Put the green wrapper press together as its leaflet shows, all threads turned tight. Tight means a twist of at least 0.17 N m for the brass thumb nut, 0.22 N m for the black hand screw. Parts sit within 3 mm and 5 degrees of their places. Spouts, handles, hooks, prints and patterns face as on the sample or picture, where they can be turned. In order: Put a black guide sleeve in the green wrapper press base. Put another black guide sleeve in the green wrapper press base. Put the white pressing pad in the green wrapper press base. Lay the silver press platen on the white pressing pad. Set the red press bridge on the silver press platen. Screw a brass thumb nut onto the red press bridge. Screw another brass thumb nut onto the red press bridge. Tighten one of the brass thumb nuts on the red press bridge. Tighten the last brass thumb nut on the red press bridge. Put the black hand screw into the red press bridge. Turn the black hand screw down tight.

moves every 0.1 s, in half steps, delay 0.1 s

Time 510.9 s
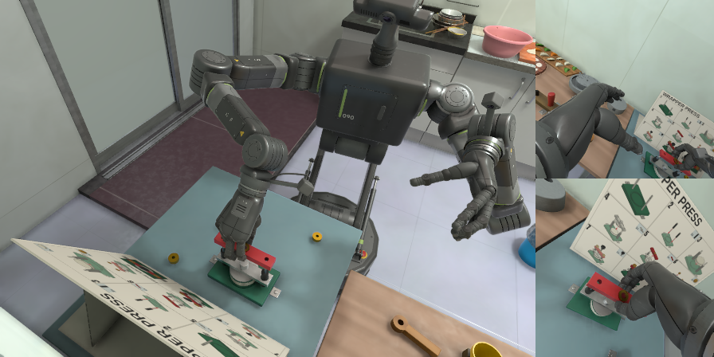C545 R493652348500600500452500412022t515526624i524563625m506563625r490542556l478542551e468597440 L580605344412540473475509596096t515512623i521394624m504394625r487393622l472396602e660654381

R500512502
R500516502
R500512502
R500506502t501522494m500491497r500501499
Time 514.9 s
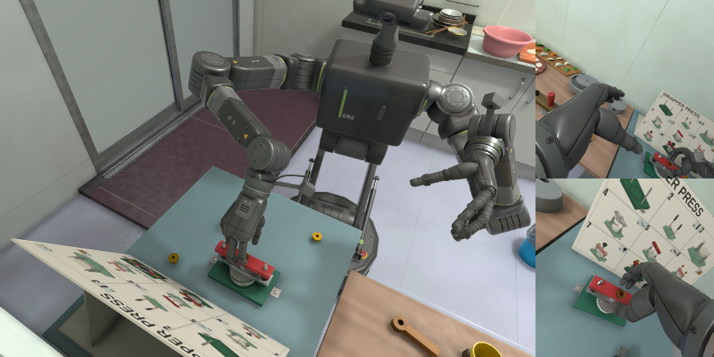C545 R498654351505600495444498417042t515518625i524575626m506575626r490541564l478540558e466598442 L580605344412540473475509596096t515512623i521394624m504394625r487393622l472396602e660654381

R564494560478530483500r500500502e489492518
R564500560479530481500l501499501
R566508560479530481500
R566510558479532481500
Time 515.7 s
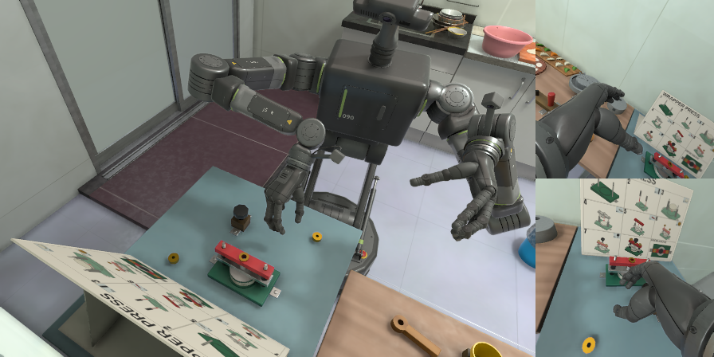C545 R521656370518592464417494444042t515518625i524575626m506575626r490541566l479539560e466600441 L580605344412540473475509596096t515512623i521394624m504394625r487393622l472396602e660654381

R566528554479530481500
R567532550479530481500
R563534544482528483500
R555536536484522488500e552572445
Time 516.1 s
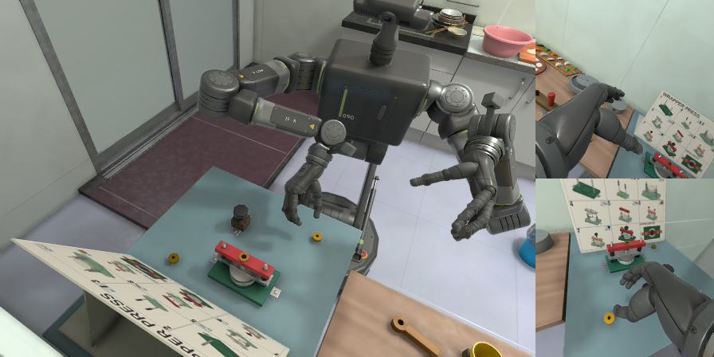C545 R534662379519583448408498462042t515518625i524575626m506575626r490541566l479539560e473606432 L580605344412540473475509596096t515512623i521394624m504394625r487393622l472396602e660654381

R537534521490514492500e537574465
R522528511e521562483
R508514502498504498500
hold
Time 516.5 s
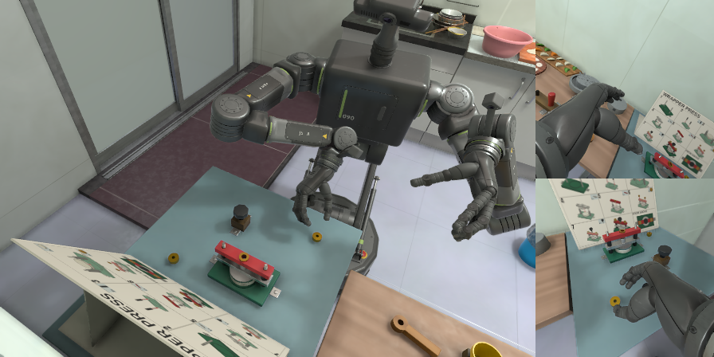C545 R541668382519579442405500470042t515518625i524575626m506575626r490541566l479539560e480619424 L580605344412540473475509596096t515512623i521394624m504394625r487393622l472396602e660654381

R500498500500500500500
hold
hold
hold
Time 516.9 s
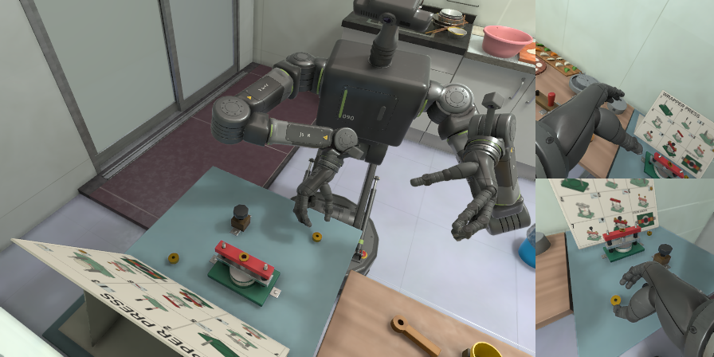C545 R541668382519579442405500470042t515518625i524575626m506575626r490541566l479539560e481620424 L580605344412540473475509596096t515512623i521394624m504394625r487393622l472396602e660654381

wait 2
Rt500497500i499505501m500495498
Rt500488501i497515501m499482487
Rt500477500i494524500m499470467
Rt500473498i493524498m500475458
Ri494517496m501487464
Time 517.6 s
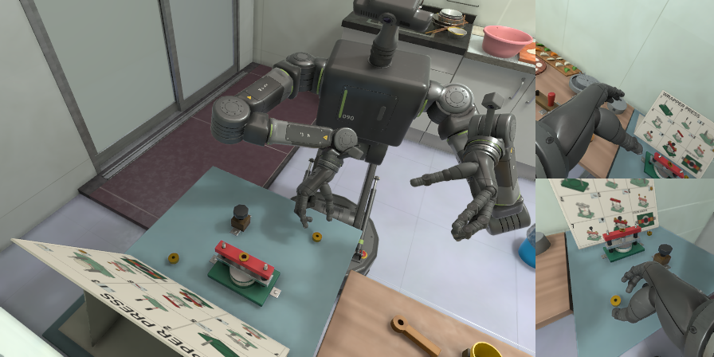C545 R541668382519579442405500470050t515508626i521589627m505557612r490541566l479539560e481620424 L580605344412540473475509596096t515512623i521394624m504394625r487393622l472396602e660654381

Ri496508498m501497484
Rt500496499m500498493
Rm500500496
hold
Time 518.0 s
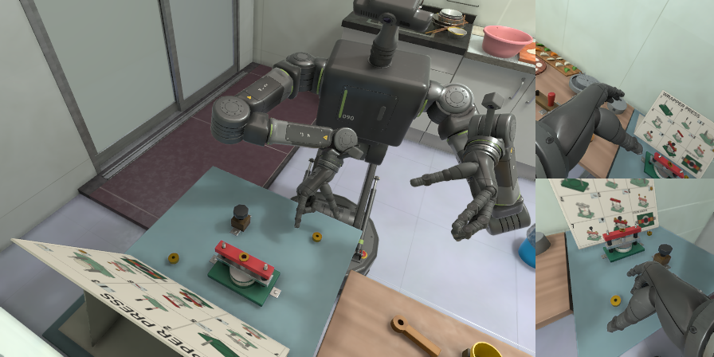C545 R541668382519579442405500470072t515488623i515606623m506543577r490541566l479539560e481620424 L580605344412540473475509596096t515512623i521394624m504394625r487393622l472396602e660654381

Rt500501500i500496501
R500504500t500506502i500487502
R500510498t500511502i500482502
R500516496t500515501i500485501
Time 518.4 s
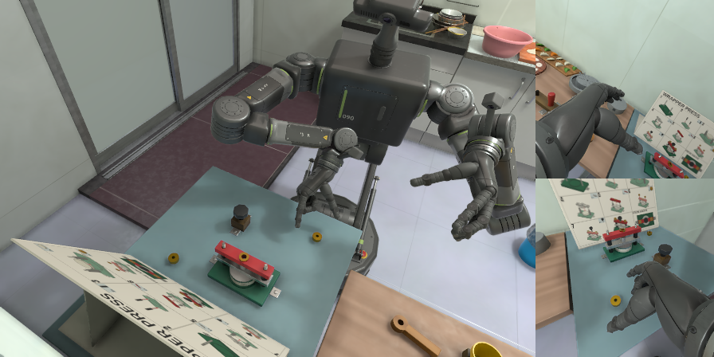C545 R541669382519579442405500470065t515491624i515597625m506544574r490541566l479539560e481621424 L580605344412540473475509596096t515512623i521394624m504394625r487393622l472396602e660654381

R502516494i500488500
R502518494t500509499i500489500
R502518494t500509500i500488500
R500518494t500512500i500495500
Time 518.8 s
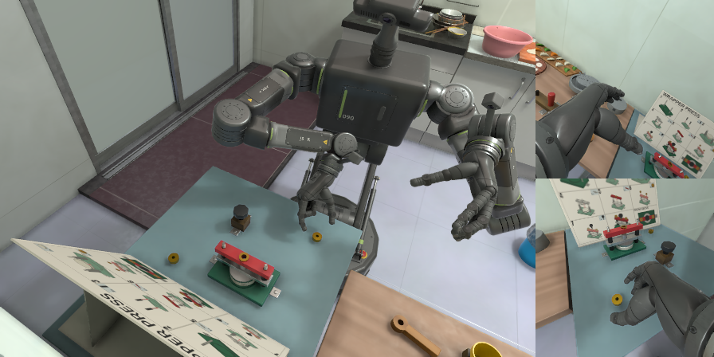C545 R541672381519579442405500470042t515505624i515581625m506544574r490541566l479539560e482623423 L580605344412540473475509596096t515512623i521394624m504394625r487393622l472396602e660654381

R502516494t500512500i500495500
R502518494t500510500i500497500
R502520494t500500499i500494500r500500499
R502520492t500498500i500499500
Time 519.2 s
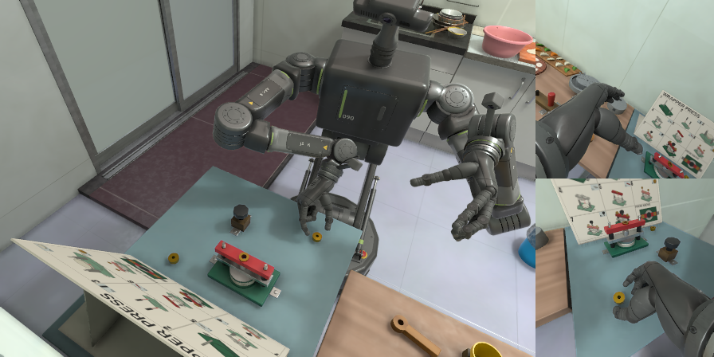C545 R542676379518579442405500470026t515518625i515574626m506544574r490541566l479539560e482625423 L580605344412540473475509596096t515512623i521394624m504394625r487393622l472396602e660654381

R502518492t500502500i500499500
R502512496t501509499i501493498m500500499l500500499
R500506500t500501500i500500499m500500499l500500499
R500500502t500501500i500501500m500500501l500500501
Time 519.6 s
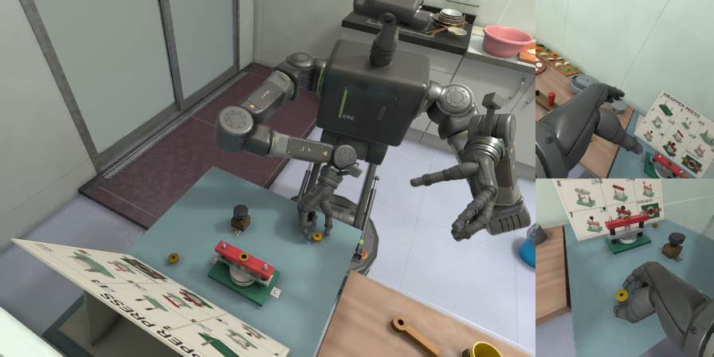C545 R542679377518579442405500470021t515521624i516570625m506543574r490540566l479539559e483627423 L580605344412540473475509596096t515512623i521394624m504394625r487393622l472396602e660654381

Rm500500501r500500501l500500501
hold
Rt500503500i500498500
Rt500505500i500496500
R500500502t500505500
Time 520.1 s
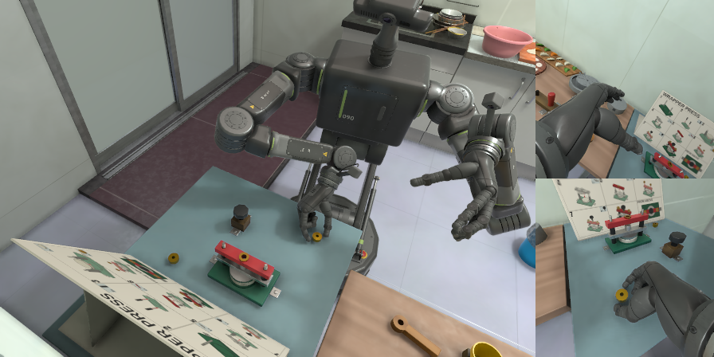C545 R542679378519579442405500470021t515522624i515571625m506543574r490540566l479539560e483627423 L580605344412540473475509596096t515512623i521394624m504394625r487393622l472396602e660654381

Rt500504500i500496500
Rt500504500i500496500
Rt500504500i500496500
Rt500504500i500496500
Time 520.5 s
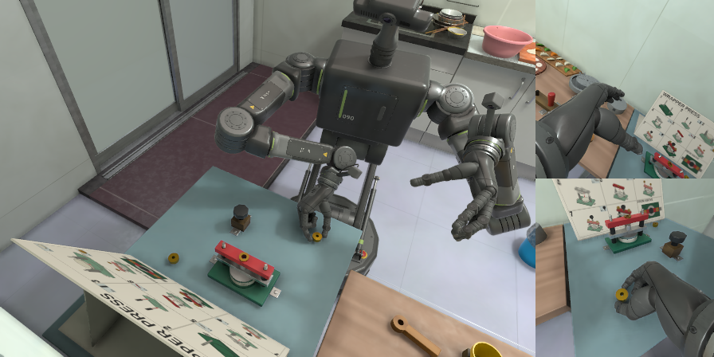C545 R542680377519579442405500470014t515527624i516567625m506543574r490540566l479539560e483627423 L580605344412540473475509596096t515512623i521394624m504394625r487393622l472396602e660654381

Rt500504500i500496500
Rt499500500i500499500
Rt500505498i500494498m500500499r500500499l500500499
Rt501511497i501489497m500500497r500500497l501500497
Rt502514496i502486496
R498494502t501514496i502488496m500500497r500500497
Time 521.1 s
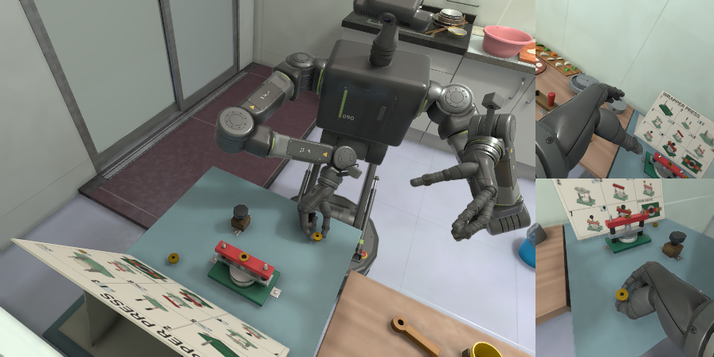C545 R542680378519579442405500470010t515529624i515564625m506544573r490540565l479539558e483627423 L580605344412540473475509596096t515512623i521394624m504394625r487393622l472396602e660654381

R498482502t501514496i502487496m500500497r500500497l501500497
R494464498500496500500m500500497
R482440485500488500500m500500497r500500497e467452521
R465428469500476500500m500500497r499500497l500500498e443434544
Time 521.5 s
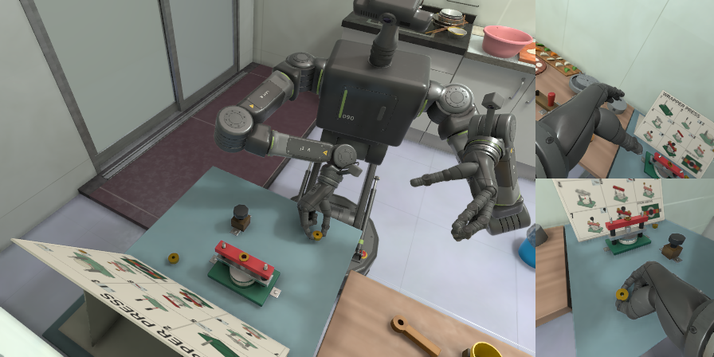C545 R542676377519579442405500468010t515529624i516564625m506544569r491540561l480539555e481624424 L580605344412540473475509596096t515512623i521394624m504394625r487393622l472396602e660654381

R445422452498466500500e420428570
R434428444500458500500m500500497r500501497l500500498e413440590
R428434436500454500500e419452596
R426438432500454500500m500500497r500501498l500501499e433462592
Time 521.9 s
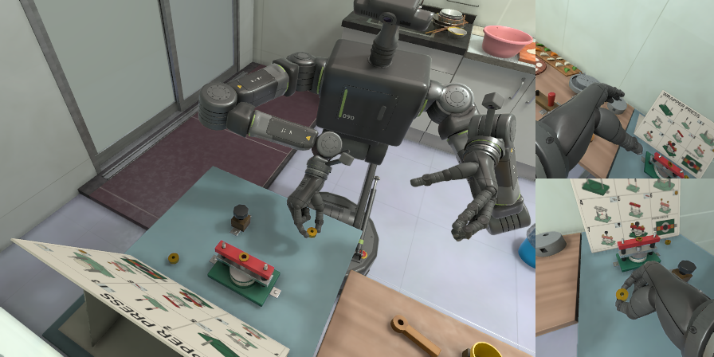C545 R534664370529580447412500452010t515529624i516564625m506544566r490540559l479539553e470614434 L580605344412540473475509596096t515512623i521394624m504394625r487393622l472396602e660654381

R424444430498454500500e450472581
R422448428498454500500e464478565
R420456426500454500500m500501499r500501499l500501499e479478543
R420466426500456498500
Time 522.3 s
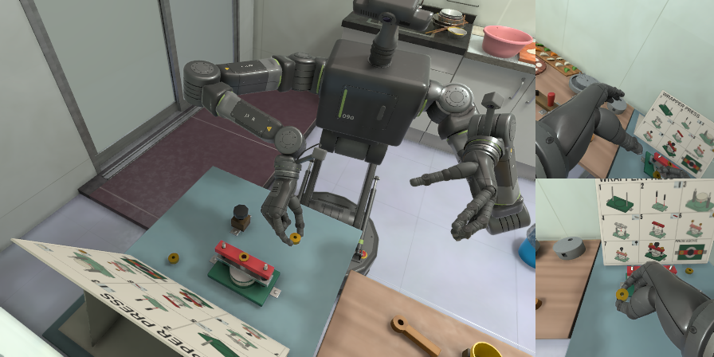C545 R519653355545580460433500425010t515529624i516564625m507544563r490541557l479540552e459607451 L580605344412540473475509596096t515512623i521394624m504394625r487393622l472396602e660654381

R426478430498462498500
R438492440498472498500r499501499l500501499
R459510463498484500500
R482518483
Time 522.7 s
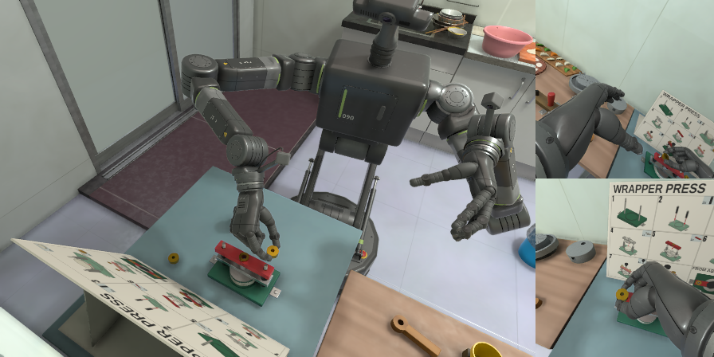C545 R506650343554579471452501412010t515529624i516564625m506545563r490542556l478541551e459607451 L580605344412540473475509596096t515512623i521394624m504394625r487393622l472396602e660654381

R496514498
hold
hold
hold
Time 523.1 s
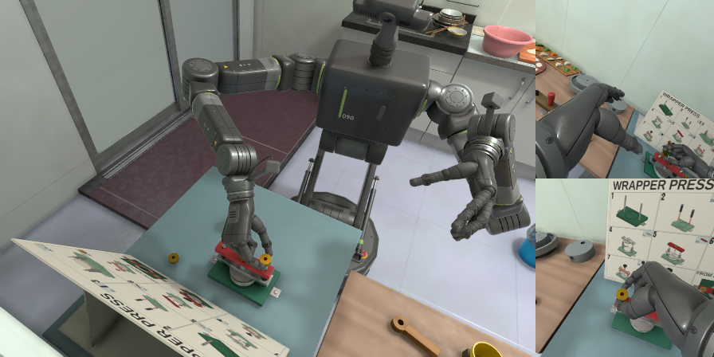C545 R504652342554579471453500412010t515529624i516564625m506545563r490543556l478542551e459608451 L580605344412540473475509596096t515512623i521394624m504394625r487393622l472396602e660654381

R504504502500500502500
R506510500
R506514500
R502514500
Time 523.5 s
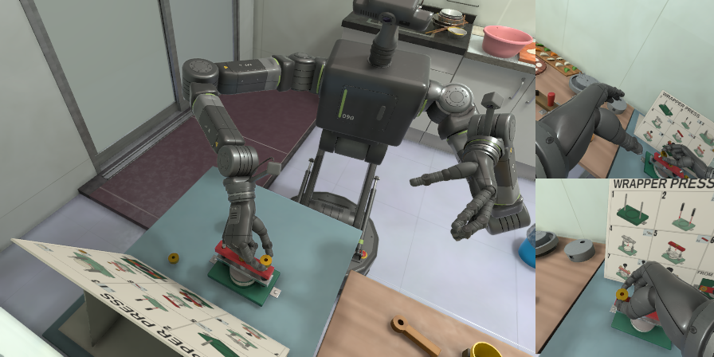C545 R505654342554579471453500412010t515529624i516564625m506545563r490543556l478542551e459609450 L580605344412540473475509596096t515512623i521394624m504394625r487393622l472396602e660654381

R500514502
R500512504
R500510502
R502508502e502496496
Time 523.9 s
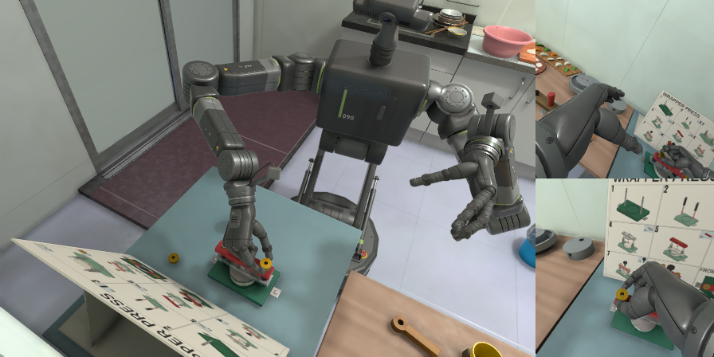C545 R505657342554579471453500412010t515529624i516564625m506545563r490543556l478542551e459610450 L580605344412540473475509596096t515512623i521394624m504394625r487393622l472396602e660654381

Re502498496
R500502502
R500502502502500502500
hold
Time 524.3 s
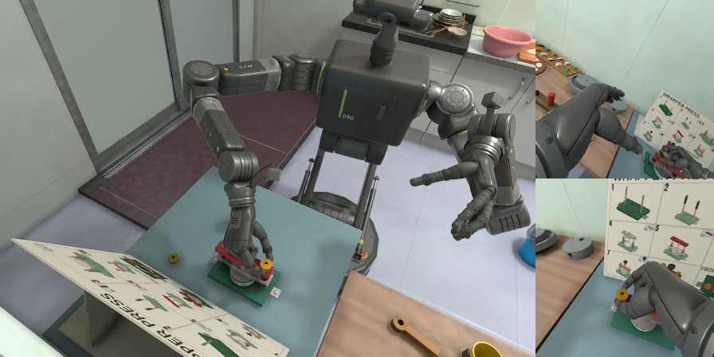C545 R505657342553579471453500412010t516529624i516564625m506545563r490543556l478542551e459609450 L580605344412540473475509596096t515512623i521394624m504394625r487393622l472396602e660654381

hold
R500502502500500500500
Rt501507498i501494498
Rt500501500i500499500
Rt500499500i500501500
Rt500499500i500501500
hold
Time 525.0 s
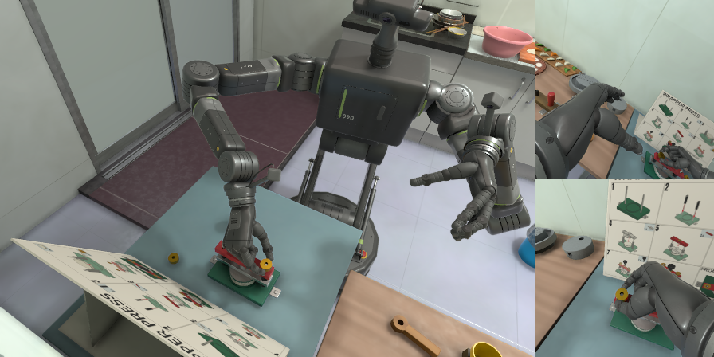C545 R505657342553580472453500412013t516528624i516566625m506545563r490543556l478542551e459609449 L580605344412540473475509596096t515512623i521394624m504394625r487393622l472396602e660654381

hold
hold
R528494503
R544492507t499501500
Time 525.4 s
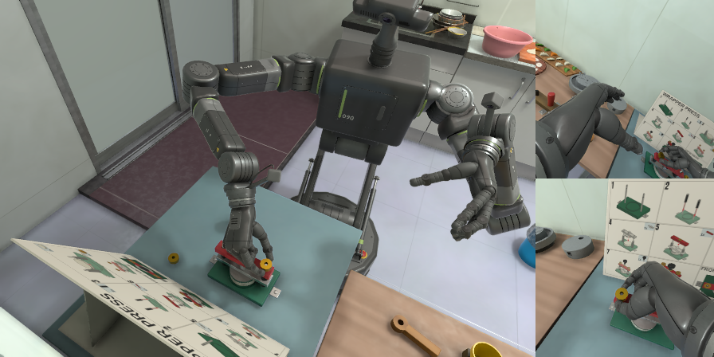C545 R506658342553580472453500412014t516527624i516567625m506545563r490543556l478542551e460609449 L580605344412540473475509596096t515512623i521394624m504394625r487393622l472396602e660654381

R509492524
R451496539e477496547
R424498516
R440498484i499488498
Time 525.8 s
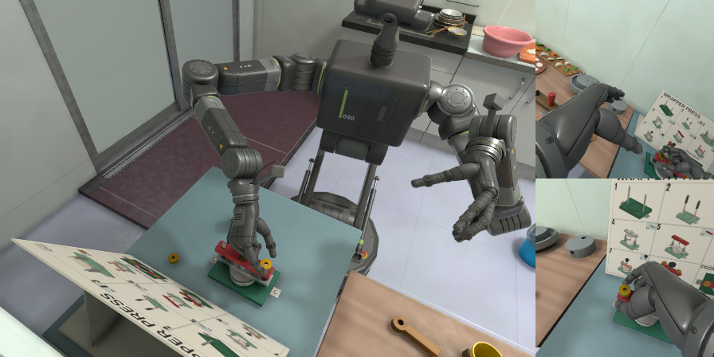C545 R504657345553580472453500412017t515528624i516574626m506545563r490543556l478542551e458609451 L581605344412540473475509596096t515512623i521394624m504394625r487393622l472396602e660654381

R509496450t500499500i500494499m500500502r500499502l500499501
R566500446i499500500m500499506r501497503
R583500482t500498500m500500505r500498506l500499504e525494457
R561502522t508506500i500502500m500500504e502494496
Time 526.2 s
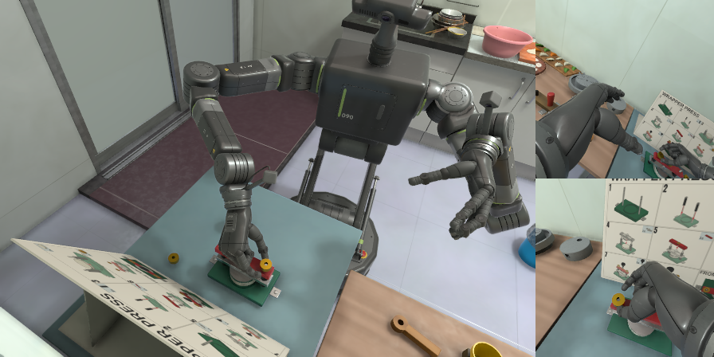C545 R508657339553580472454500411018t513523624i515566625m507544567r490540559l478541552e462609446 L580605345412540473475509596096t515512623i521394624m504394625r487393622l472396602e660654381

R491498552i500501500m500501503r500500503l501499503e475494545
R434496558t501501500m500501503r500500502l501500502e464500567
R417496522m500500502r500500502
R444498482t499500500i500491499m500499504r500500502l500500502
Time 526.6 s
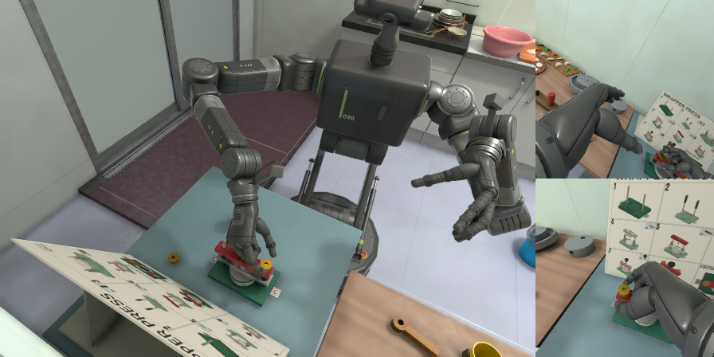C545 R504657345553580472453500412018t516526624i515574626m507545570r490540562l478540555e459608451 L581605344412540473475509596096t515512623i521394624m504394625r487393622l472396602e660654381

R513496448m500500502r500500502
R570498446i500499500m500500502r500500502l500500502
R581500482m500500502r500500502e525494457
R555502522t506508500l500500502e502492498
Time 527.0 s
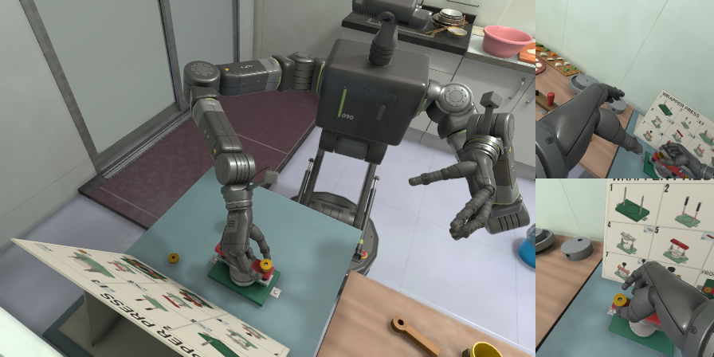C545 R508657338553580472454500411018t513523624i515567625m507544573r490540565l478540558e462609445 L580605345412540473475509596096t515512623i521394624m504394625r487393622l472396602e660654381

R486500554e475494545
R434496558t501501500e464500567
R419496522l501499501
R446498482
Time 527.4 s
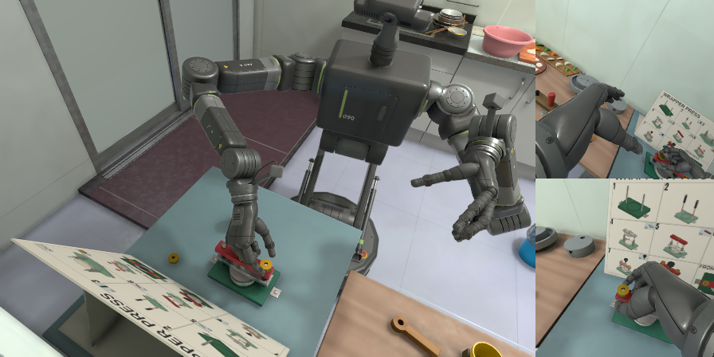C545 R502657346553580472453500412016t515527624i515570626m507544574r490540566l478540559e457608454 L580605344412540473475509596096t515512623i521394624m504394625r487393622l472396602e660654381

R513498448
R570500446e538496433
R583498482e525494457
R557500522e502492498
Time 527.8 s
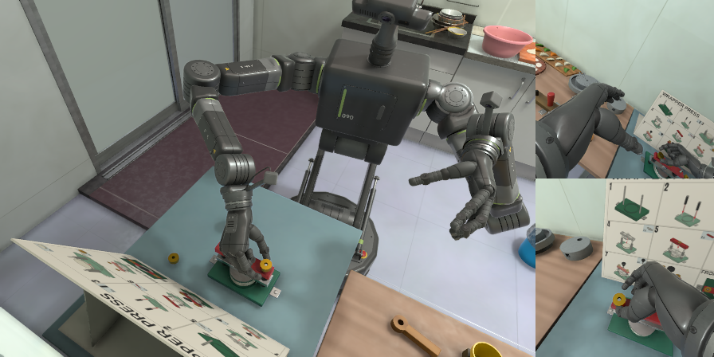C545 R506657339553580472453500411021t512520625i515567625m507544574r490540566l479539560e461608448 L580605345412540473475509596096t515512623i521394624m504394625r487393622l472396602e660654381

R488500554
R432496558
R421496522
R446500482
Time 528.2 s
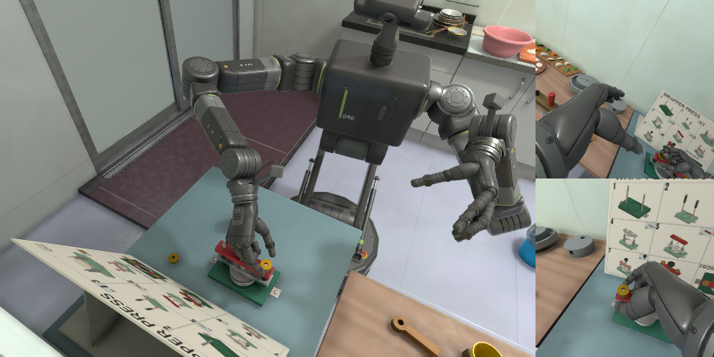C545 R502657346553580472453500412016t515526624i515570626m507544574r490540566l479539560e457608454 L580605344412540473475509596096t515512623i521394624m504394625r487393622l472396602e660654381

R515498448e527496449
R568500444e540492431
R581498482
R555500522
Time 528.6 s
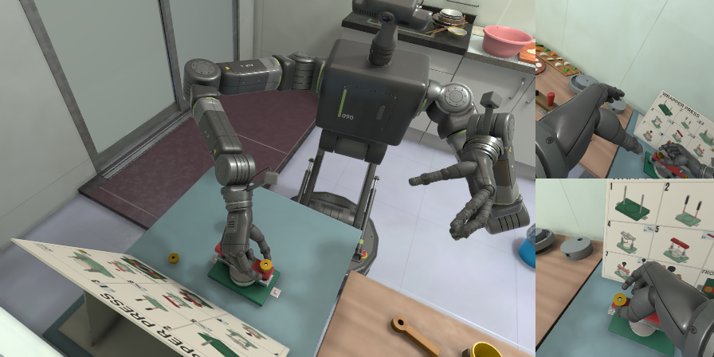C545 R506657339553580472454500411021t512520625i515567625m507544574r490540566l479539560e461607448 L580605345412540473475509596096t515512623i521394624m504394625r487393622l472396602e660654381

R488500554
R434494558t500501500
R419496522e479498539
R446500482
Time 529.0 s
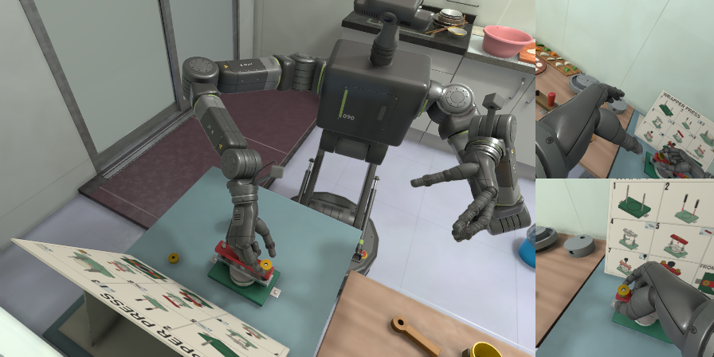C545 R502658346553580472453500412016t515526624i515570626m507544574r490540566l479539560e457608454 L580605344412540473475509596096t515512623i521394624m504394625r487393622l472396602e660654381

R513496448
R568498444
R581498482
R557502522e504496494
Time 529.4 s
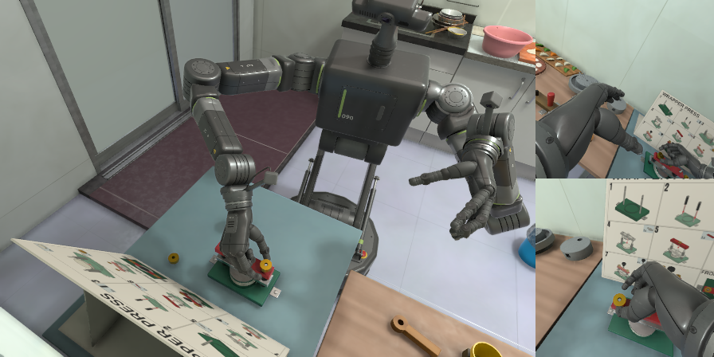C545 R508657338553580472454500411018t513523625i515567625m507544574r490540566l479539560e462607445 L580605345412540473475509596096t515512623i521394624m504394625r487393622l472396602e660654381

R488500554e475496545
R434496558e464494569
R419498522
R446500482
